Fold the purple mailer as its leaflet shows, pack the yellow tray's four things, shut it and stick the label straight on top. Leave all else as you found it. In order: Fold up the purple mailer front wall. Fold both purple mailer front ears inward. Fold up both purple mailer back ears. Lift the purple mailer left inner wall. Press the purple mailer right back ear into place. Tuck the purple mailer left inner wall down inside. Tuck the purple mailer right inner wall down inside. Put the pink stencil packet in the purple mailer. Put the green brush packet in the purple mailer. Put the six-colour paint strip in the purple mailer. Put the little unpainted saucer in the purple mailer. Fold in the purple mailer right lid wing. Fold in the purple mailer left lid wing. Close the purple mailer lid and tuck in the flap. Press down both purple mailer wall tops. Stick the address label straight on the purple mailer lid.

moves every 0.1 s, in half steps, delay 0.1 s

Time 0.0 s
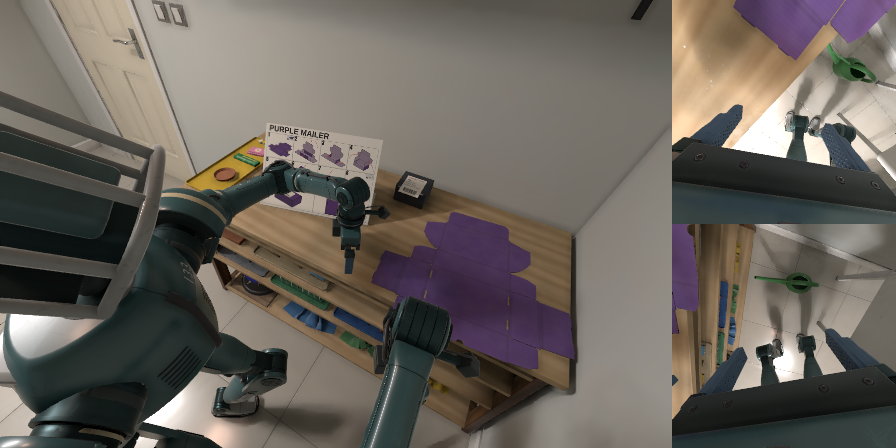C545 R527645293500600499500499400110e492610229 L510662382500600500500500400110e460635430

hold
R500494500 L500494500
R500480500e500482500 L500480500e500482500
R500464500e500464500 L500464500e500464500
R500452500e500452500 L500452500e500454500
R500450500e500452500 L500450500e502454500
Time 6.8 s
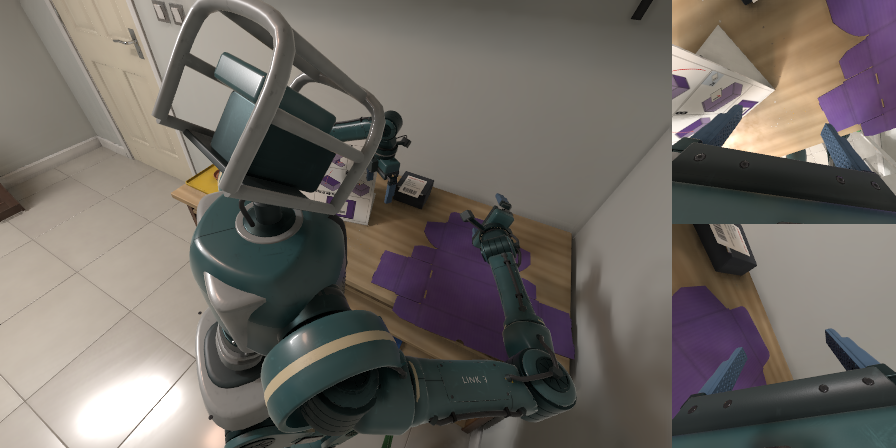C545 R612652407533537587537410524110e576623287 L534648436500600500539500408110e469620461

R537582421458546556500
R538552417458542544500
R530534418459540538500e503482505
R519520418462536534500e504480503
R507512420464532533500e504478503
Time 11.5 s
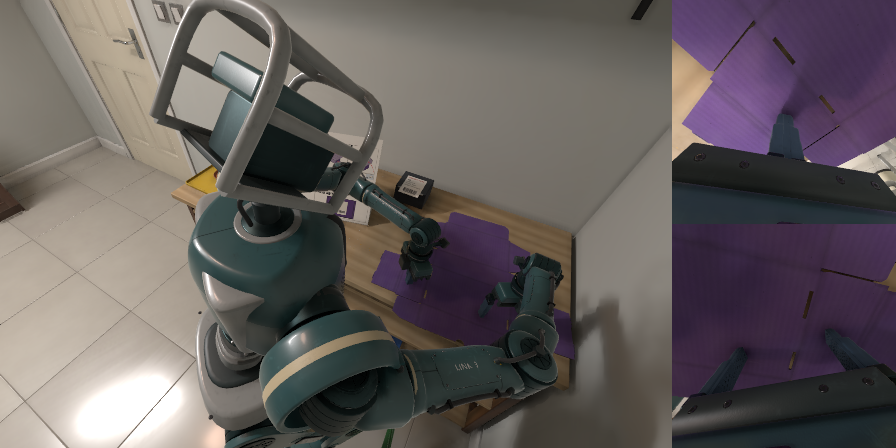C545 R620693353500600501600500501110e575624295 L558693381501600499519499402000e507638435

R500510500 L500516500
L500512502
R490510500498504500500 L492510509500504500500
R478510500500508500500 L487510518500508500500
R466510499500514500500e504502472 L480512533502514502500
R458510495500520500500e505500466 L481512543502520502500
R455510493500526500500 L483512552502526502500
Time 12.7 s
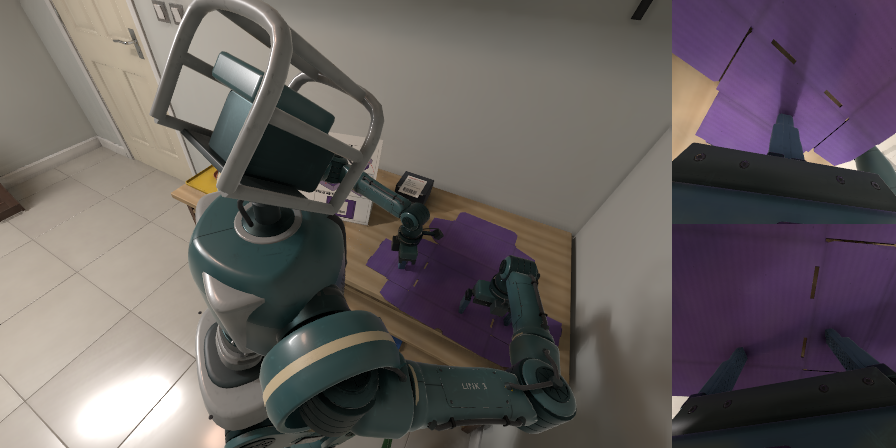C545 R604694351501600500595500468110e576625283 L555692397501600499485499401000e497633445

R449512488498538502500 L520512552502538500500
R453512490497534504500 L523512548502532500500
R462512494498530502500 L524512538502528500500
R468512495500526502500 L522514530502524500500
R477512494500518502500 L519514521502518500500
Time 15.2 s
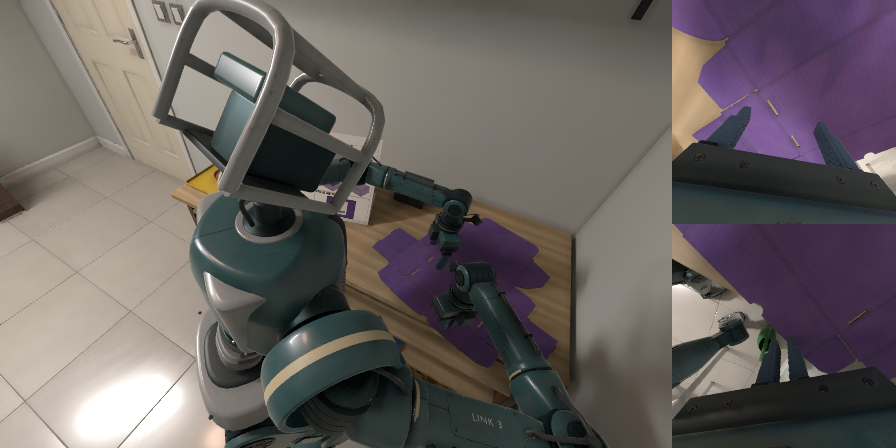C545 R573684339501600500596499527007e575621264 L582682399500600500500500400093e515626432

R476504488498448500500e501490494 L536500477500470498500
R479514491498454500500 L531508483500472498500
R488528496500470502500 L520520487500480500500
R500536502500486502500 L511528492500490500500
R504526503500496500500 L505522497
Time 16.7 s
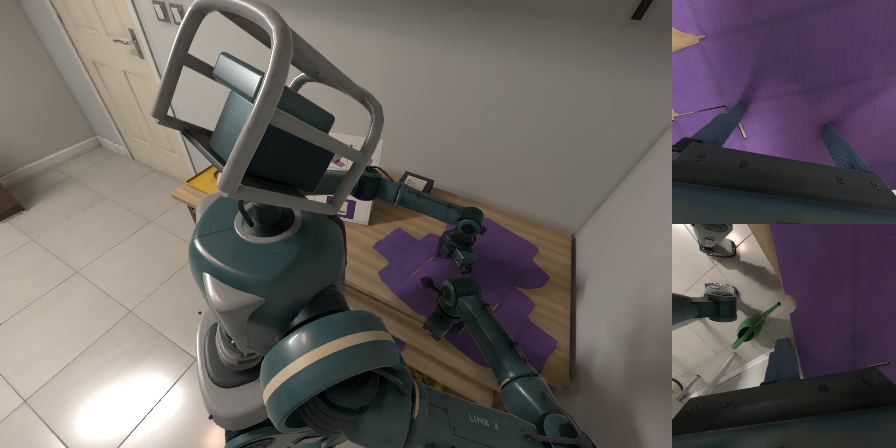C545 R568695337500600500575500566000e575624264 L591692393502600500529500404110e521630420

R502506500
R502502500500502502500
hold
hold
R504500503
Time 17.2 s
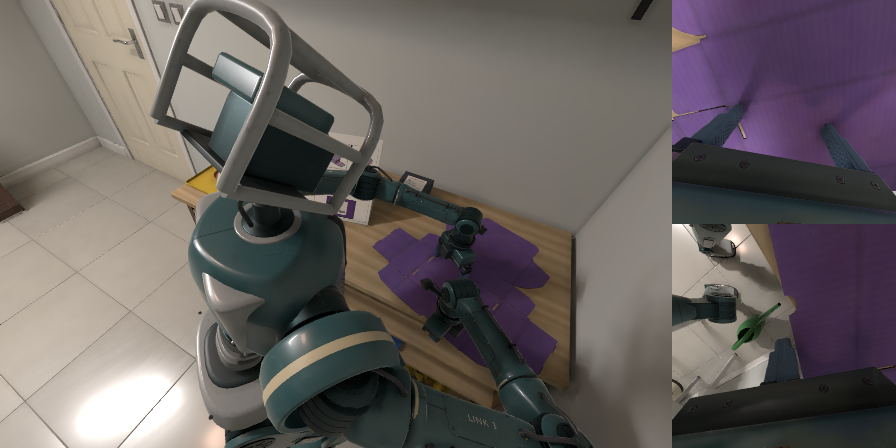C545 R568696337500600500575500566000e574625264 L591692393503600500529500404110e521630421

R513500510
R519500517
R518502515
R516502513500498498500
R515502510
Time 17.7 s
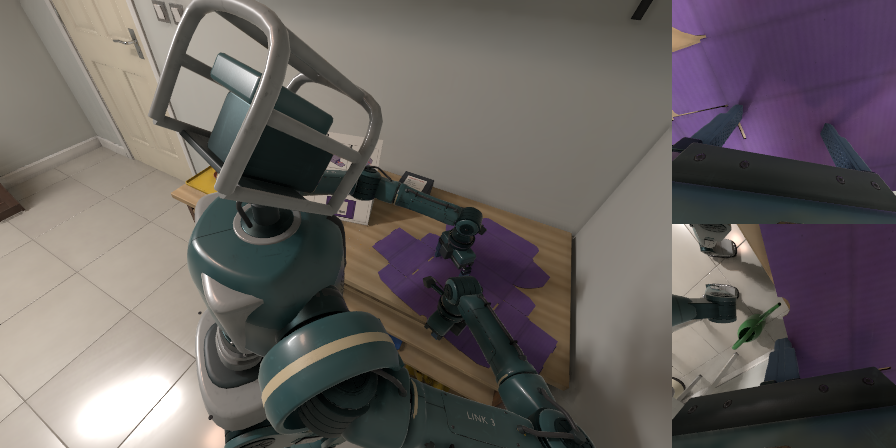C545 R570696339499600499575502566000e575625266 L591692393503600500529500404110e521630421

R511502510
R509502508
hold
hold
R507494507
R507488507
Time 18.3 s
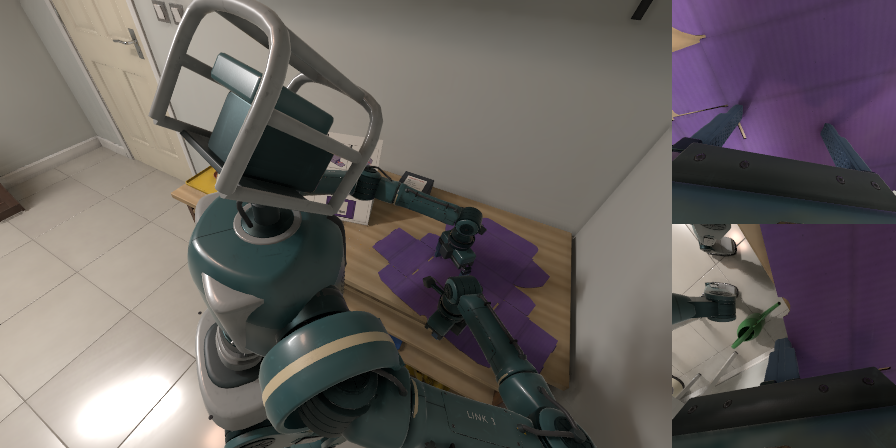C545 R570696338499600498575502566000e575625266 L591692393503600500529500404110e521630421

R509482509
R509478509
R510474512
R512470512
R516464517507500497500
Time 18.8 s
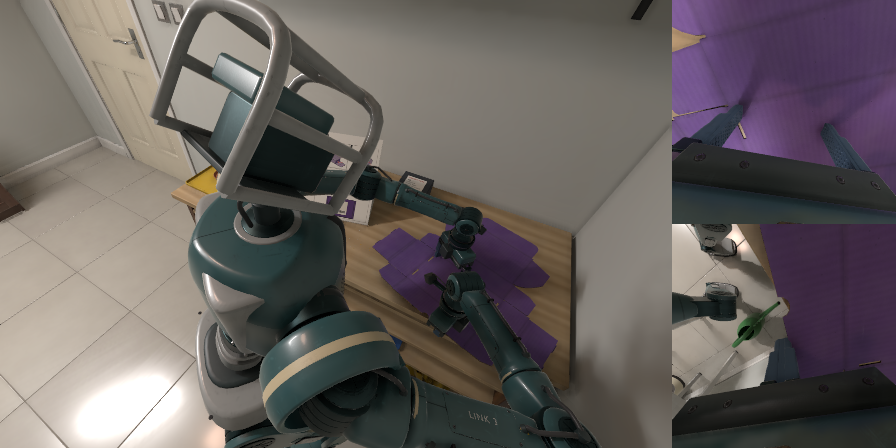C545 R570693339499600499575501566000e575623266 L591692393503600500529500404110e521630421

R521458520509500495500
R528456527514500498500
R535460532520500501500
R539468537522500504500
R542476539521500505500
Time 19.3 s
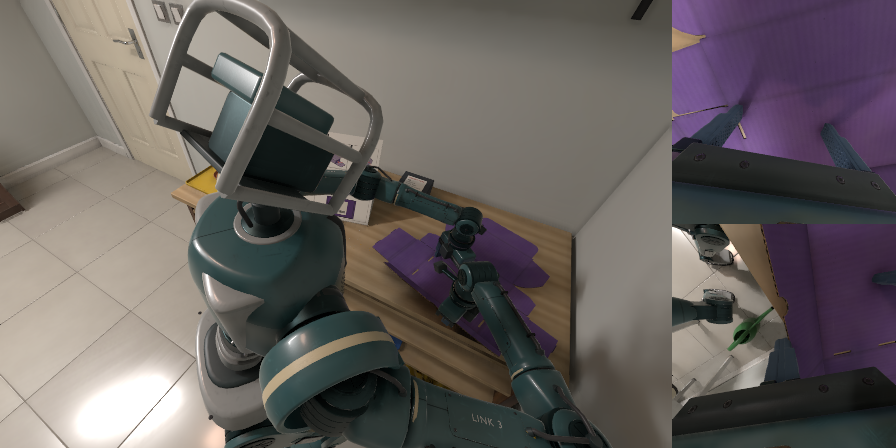C545 R574683342500600505575497566000e576619265 L591692393503600500529500404110e521630421

R546484540521498505500
R546494540523498506500
R546502540524498504500
R547510538522498504500
R543520535514500502500e501510518
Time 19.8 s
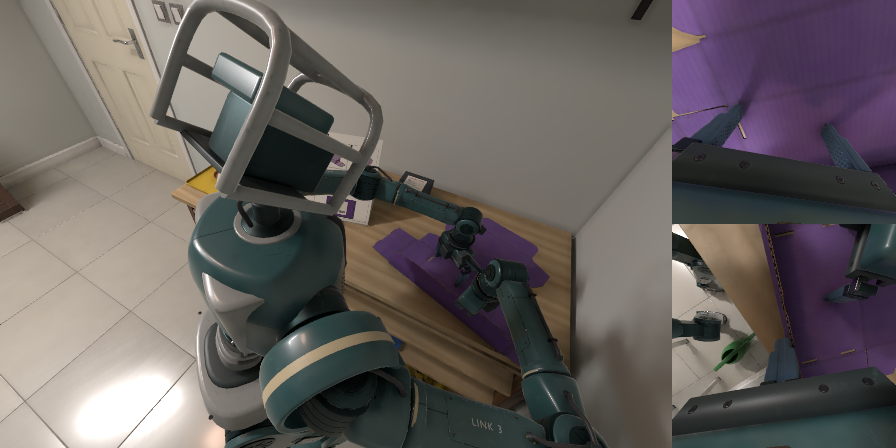C545 R585678352494596526574487566000e575621265 L591692393503600500529500404110e521630421

R539528533508500499500
R532532526
R523530520502500498540
R515520510500502498540
R511514508500502498540
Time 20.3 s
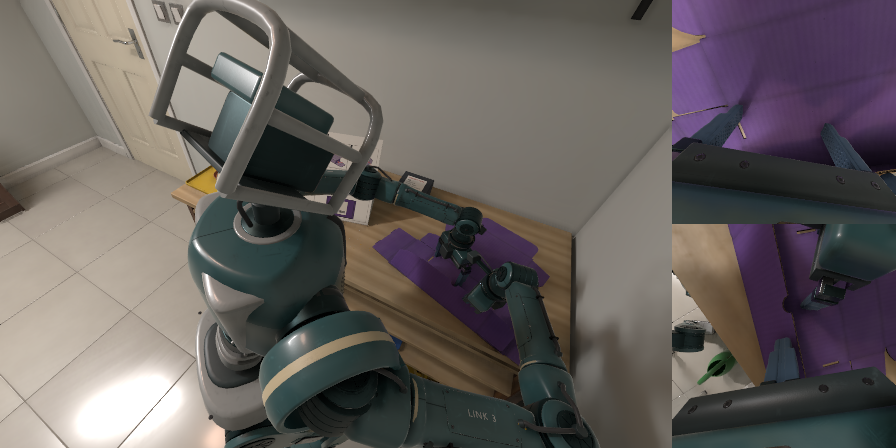C545 R593684359492594533574483565000e575624270 L591692393503600500529500404110e521630421

R511510508500500500540
R509506509500500500540
hold
hold
hold
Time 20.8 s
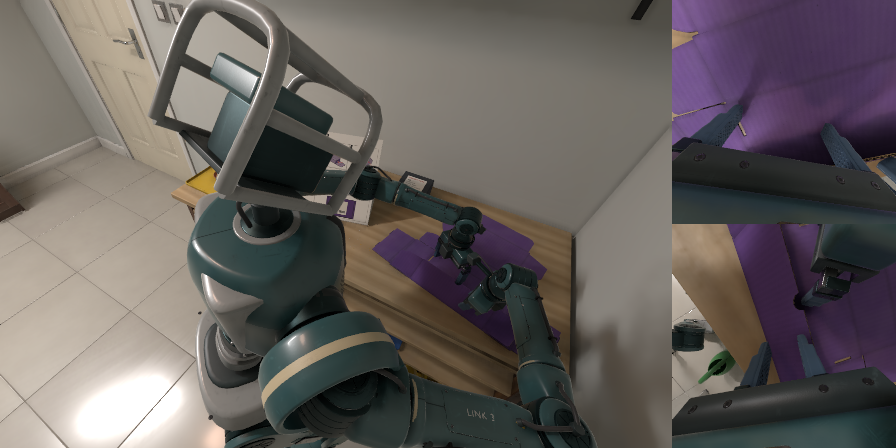C545 R593685358493595531574484565042e575625270 L591692393502600500530500405110e521630421

hold
hold
hold
hold
R501486506
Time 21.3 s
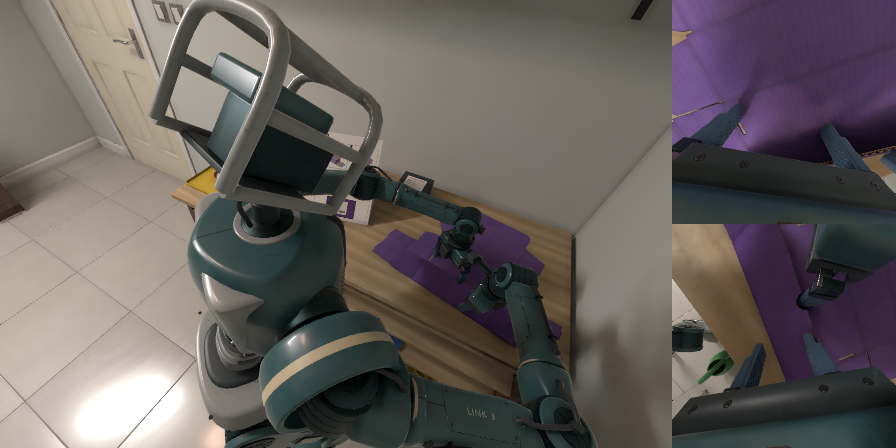C545 R594685359493595532574484565054e575624271 L590692393502600500530500405110e521630421

R499472504
R498462502
R498464500
R498478498
R503496494496498501493 L492532497
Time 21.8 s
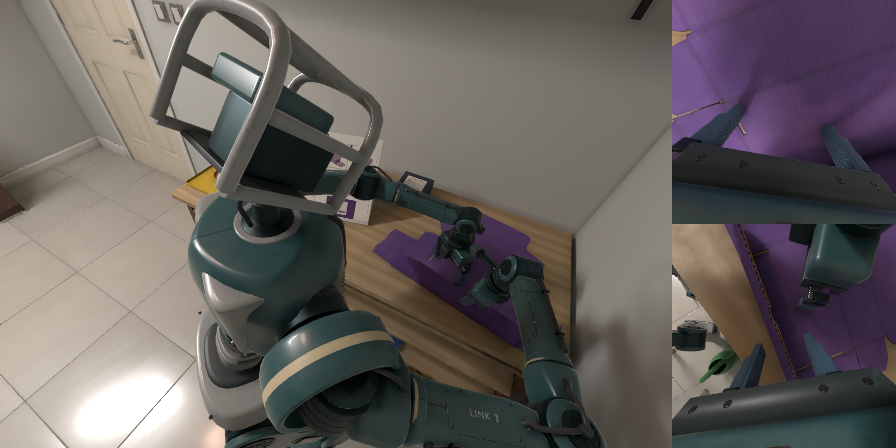C545 R593677359493594533574483565055e576622269 L590692393502600500530500405110e521630421

R515510480478490500500 L496498501
R528520466460480500468 L496460510499500504500
R520526467464482500500 L491424521500486500500
R506528477480490501461 L479410529500472500460
R498522488492498501500 L464418535500458500460
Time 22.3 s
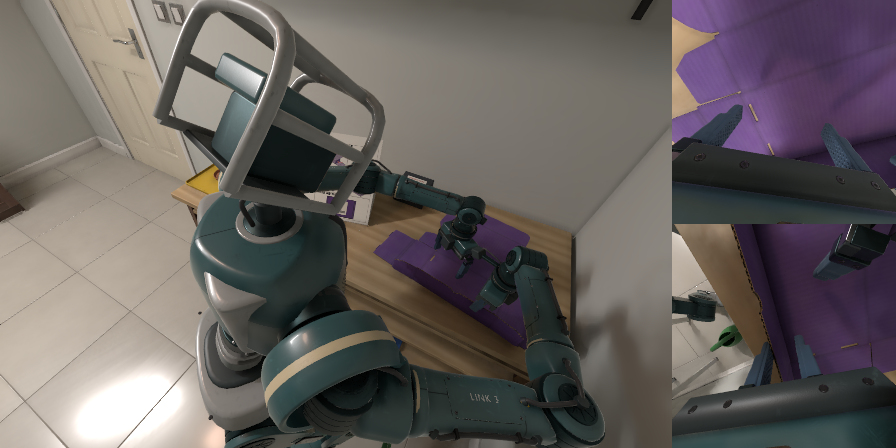C545 R597681353491599510567499575026e577619276 L589682396501600500536500407110e520628424

L455426539500446500460e466474557
L448432544500442500460e460476558
L451436541498444502466e461478550
L468460525500464502500
hold
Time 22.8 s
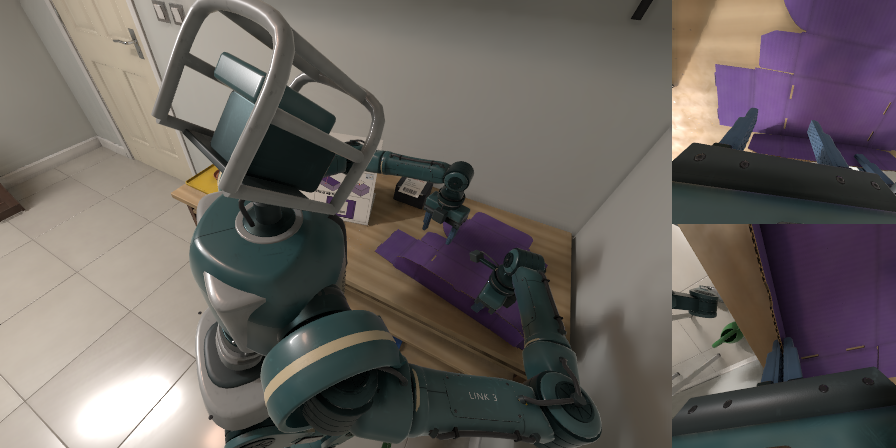C545 R596682352491599508566500575003e577620277 L577664406501600500574499432066e512621438

hold
L500502500
hold
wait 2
R482500497498506500500
R464500494498512500500e499494480
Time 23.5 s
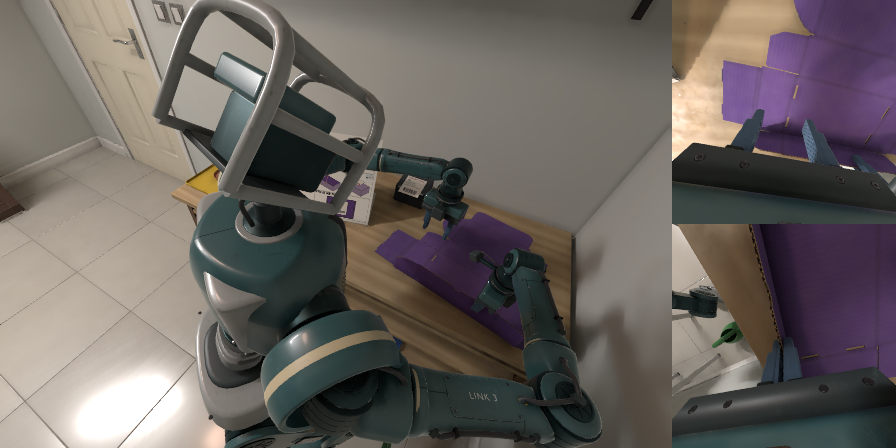C545 R596682352491599508566500575003e577620277 L576663406500600500575500434055e511620439

R453502490500516500500
R451502492500520500500
R450502494498522500500
R452502496498524500500
R454502499498524502500
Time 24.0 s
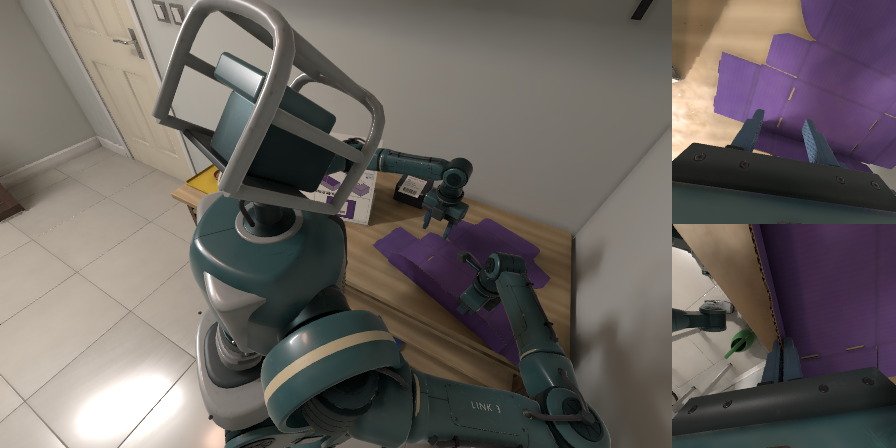C545 R585682350493599510577499563003e577620271 L576663406500600500575500434055e511620439

R458502499498524502500
R464502500498522500500
R469502501498522500500 L494502501498498500500
R477502502498518500500 L456508497496490499500
R483502503498514502500 L418514495496476501500
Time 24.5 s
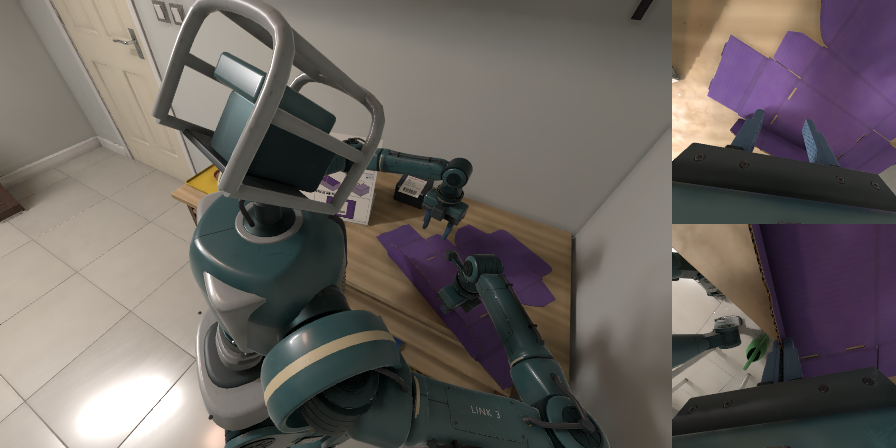C545 R575682351495599511589499545003e576621270 L576663406500600500575500434055e510621439

R489502502 L410514493494446501500
R494502501498504500533 L424512492491420503500
R494498499 L437510490489406502500
R491490492498506500500 L439510490491404503500e447518526
R500458476490538498500e505470495 L440510492491406503500
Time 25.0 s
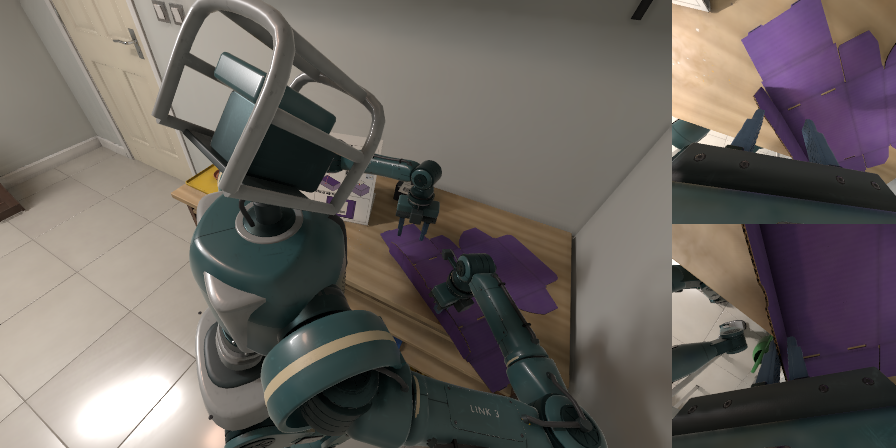C545 R572683351496599511592500539016e576621270 L557666404501600494598498481055e496628449

R511432459480576497515 L444510493491412503500
R513438458482598499500 L464506496493442503500
R508462463488606500504
R507478467494610501500
R507484471498610502503e496496475
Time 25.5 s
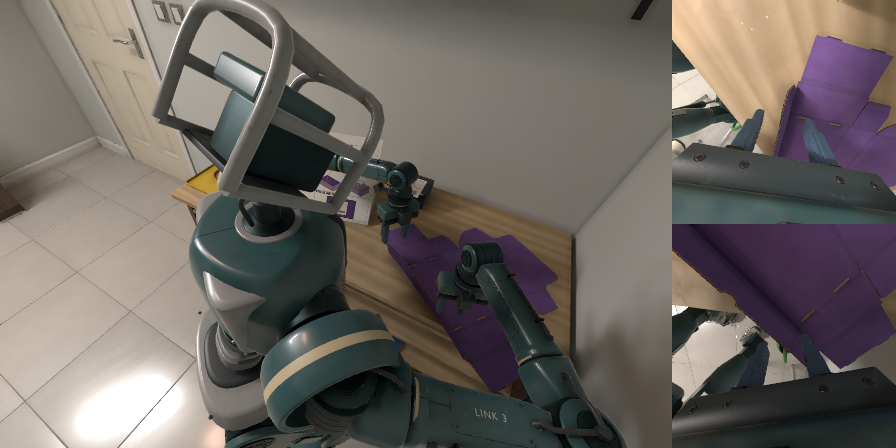C545 R573670342500600501597500475044e577615267 L546668403504599490592500540055e486630453

R506490473500610502500e495496469
R506494473500610502503
R504496474501610504500
R504498476501612504500
R506502475501612506500
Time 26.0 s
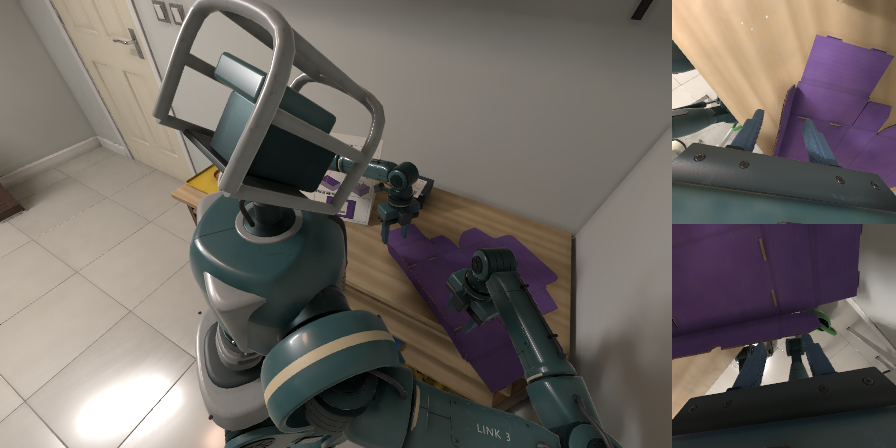C545 R575668335499600500532501405050e575615260 L546668403504599490592500539055e486630453

R508504477503610507504e489502468
R507504479503610509500
R509504479503610509500
R509508479505610509500
R509506481505602507500
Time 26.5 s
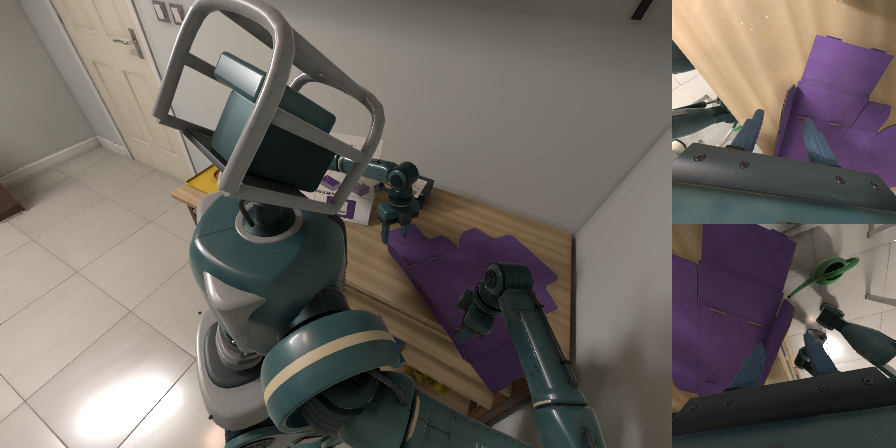C545 R577668329496600505437501422054e572617252 L546668403504599490592500539055e486630453

R504504487501566504500
hold
hold
hold
hold
R502528500502500500497 L502528500500500500497
